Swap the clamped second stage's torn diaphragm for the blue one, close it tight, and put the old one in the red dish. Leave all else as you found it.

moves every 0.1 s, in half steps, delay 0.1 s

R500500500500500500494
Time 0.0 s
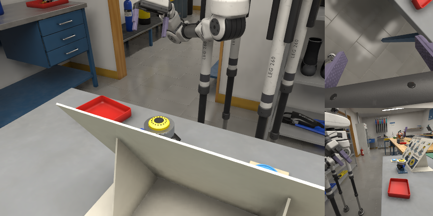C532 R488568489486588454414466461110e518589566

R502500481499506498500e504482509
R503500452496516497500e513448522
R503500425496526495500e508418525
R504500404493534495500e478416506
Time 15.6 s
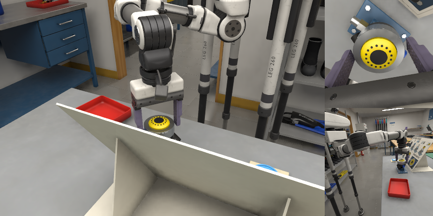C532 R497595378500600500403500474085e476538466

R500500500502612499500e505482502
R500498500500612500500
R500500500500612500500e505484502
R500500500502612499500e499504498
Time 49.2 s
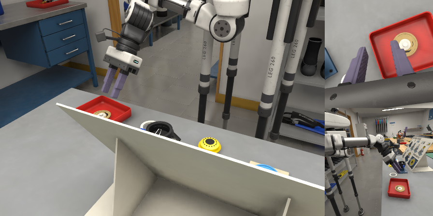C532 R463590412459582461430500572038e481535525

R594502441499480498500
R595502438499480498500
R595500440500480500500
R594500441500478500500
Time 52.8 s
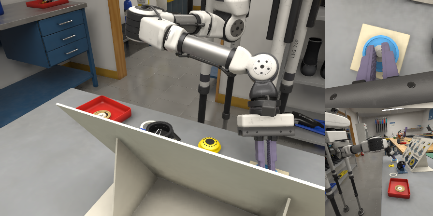C532 R557609352499582443400500502011e486547440

hold
R496476502500504500500
R491448504500508500500
R472432511500514500500
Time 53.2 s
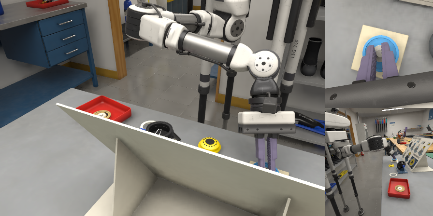C532 R556605352497582443400500504011e487546440

R450432520500518500500
R424450531500520500500e476464561
R407470537500522500500
R399480538500522500500
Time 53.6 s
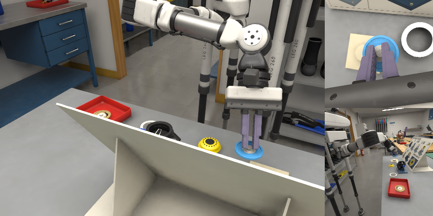C532 R544593357490582444402500518011e484538448

R399484538500520500500
R399484538500518500500
R399484540500520500500
R399486540500520500500
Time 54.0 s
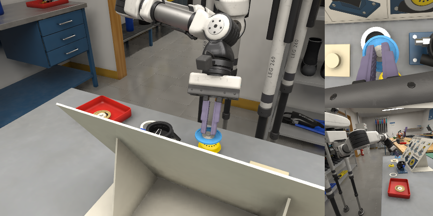C532 R522590366482582446405500532011e477536466

R399486540500520500500
R405490538501520502500
R416494532501518502500
R443508521500512500500
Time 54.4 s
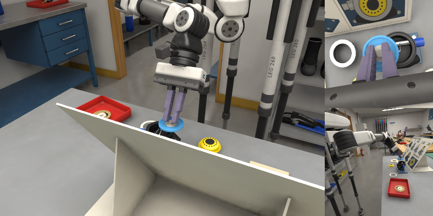C532 R501587374474582449411500546011e474536482

R474520510
R493518504
hold
hold
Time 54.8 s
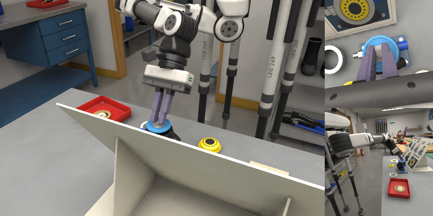C532 R496590376473582450413500549011e473538487

hold
R502506499
R502512499
R500514500
R500512500
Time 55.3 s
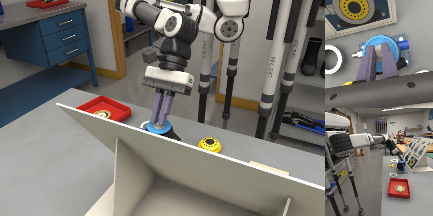C532 R496591376472582450413500549011e473538487

R500508500
hold
hold
R498502501500502500511
hold
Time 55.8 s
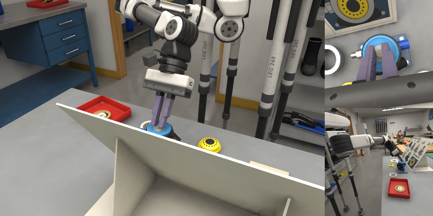C532 R496592376472582450413500549011e472539487

hold
hold
hold
hold
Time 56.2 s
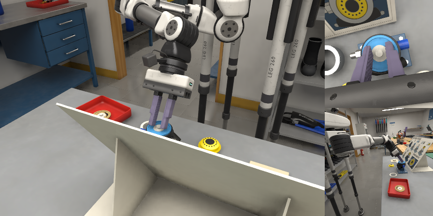C532 R496593377472582450413500549022e472539487

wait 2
R498478505
R496458520502504499540
R486468554502508499540
R478494587502512499540
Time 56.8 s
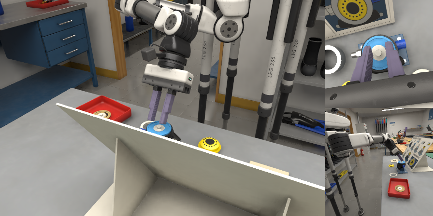C532 R495588378471582451414500550022e473537489

R473522600502514499540
R475542595502514499540
R481564574502514499527e507522565
R486578554504514498500
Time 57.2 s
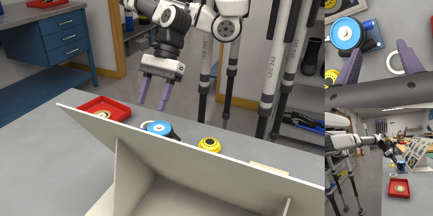C532 R490591397467583455419500558063e474538507

R492572529502510499500
R497554512502506499500
R502530504
hold
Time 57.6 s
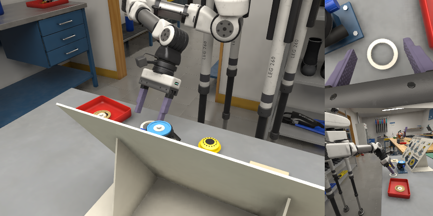C532 R488606405465584458423500564076e474544512

hold
hold
R497516499500500500496
R497530499
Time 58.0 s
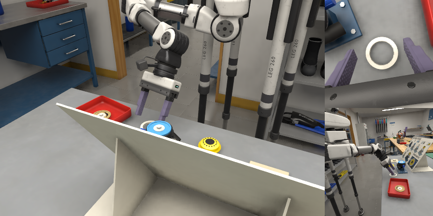C532 R489607405465584458423500564076e474545512

R500530500
R501522502
R500512500
R500504500
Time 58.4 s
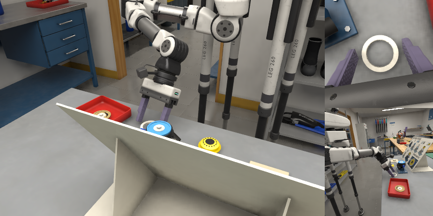C532 R488613405465584458423500564072e473548511

hold
R500500500500500500485
R500500500
hold
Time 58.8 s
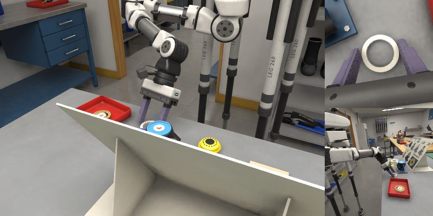C532 R488613405465584458423500564060e473548511

hold
R500500500500500500495
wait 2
R500474500
R501446497500496500500
R503422492500492500500
R505412482500490500500
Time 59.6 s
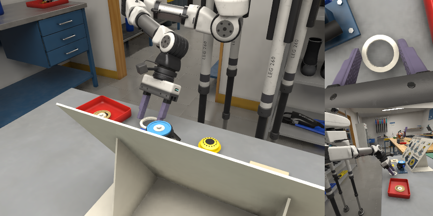C532 R489608405465584458423500563060e474546512

R509416464500488500500e507452479
R515430444500488500500
R521452425500488500500
R524472413500488500500
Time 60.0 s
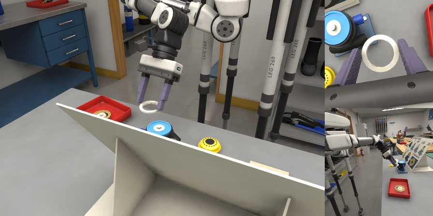C532 R491589396469584455417500556060e475535503

R524486408498488501500
R520498419498490501500
R513512449
R506520477
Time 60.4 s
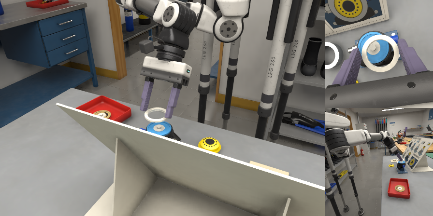C532 R495587379472584453413499550060e474534489

R501516493
R499506498500498500500
hold
hold
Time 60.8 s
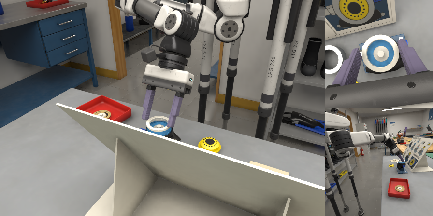C532 R496590376473584453413499549060e474536486

R501506502
R501512502
R500514500
R500512500
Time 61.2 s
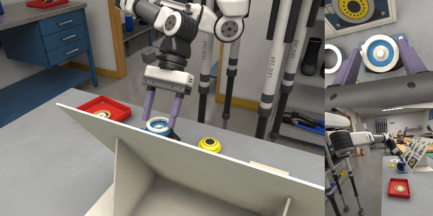C532 R496591376473584453413500549060e473536486

R500508500
hold
hold
R500502500500500500510
hold
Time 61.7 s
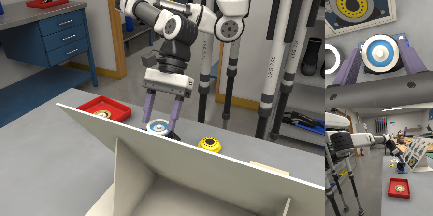C532 R496592376473584452413500549060e473537486

hold
hold
hold
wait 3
R504478500500498500500
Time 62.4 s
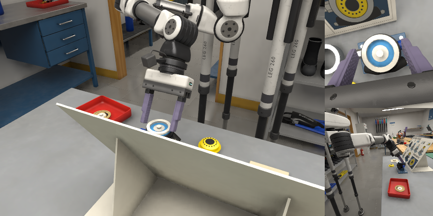C532 R496593376473584452413500549070e473537486

R514462502500496500503
R542470508500492500500
R572488511500488500500
R591504513500486500500
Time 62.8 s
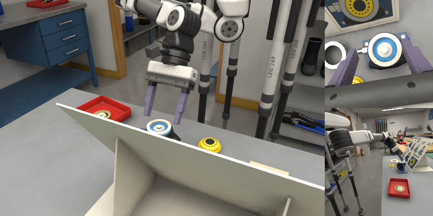C532 R500587377475584452411500546070e474535486

R596514515500486500500
R592530515500486500500
R582544513500486500500
R563560511501486497500
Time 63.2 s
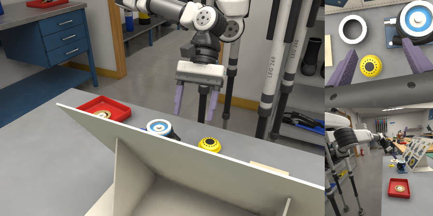C532 R520590380479583449407499537073e475533480

R542568508501486497500
R521560503500490500500
R509544500500494500500
R503524501
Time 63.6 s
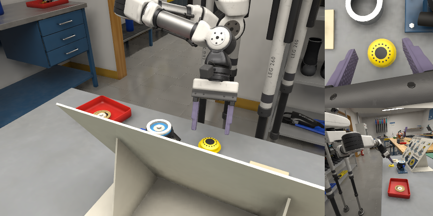C532 R530603382485584447404500528073e474539474

hold
hold
hold
R499516498500500500492
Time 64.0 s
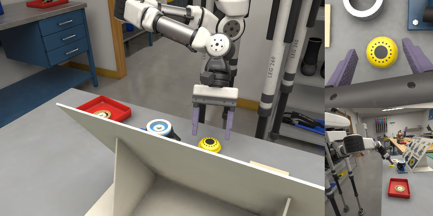C532 R530606382486584447404500527073e474541474

R499530498
R499532498
R500522500
R501512502
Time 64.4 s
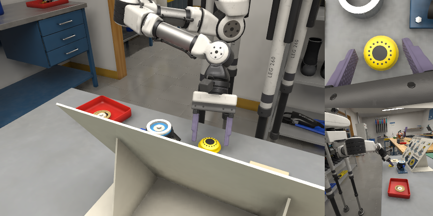C532 R530611381486584447404500527067e473544472

hold
hold
R500500500500500500480
hold
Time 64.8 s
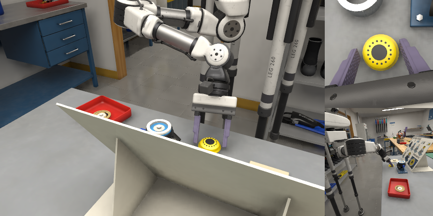C532 R530612382486584447404500527057e473545472

hold
hold
R500500500500500500493
R500500500500500500504
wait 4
R500472500500502500500
R497442499500504500500
R488418499500508500500e511448514
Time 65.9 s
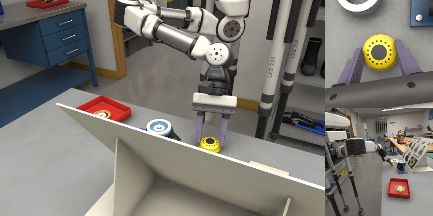C532 R530610382485584447404500527050e473544472

R474410497500514500500
R452416492500516500500
R432432489500516500500
R411452486500516500500
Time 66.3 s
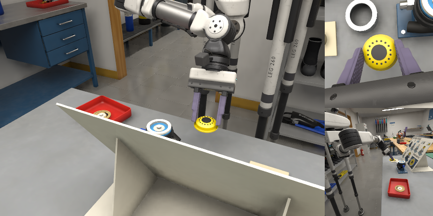C532 R525592381481584449407500536050e475534477

R401470484500514500500
R401484484500512500500
R411494486498512501500
R440508491498510501500
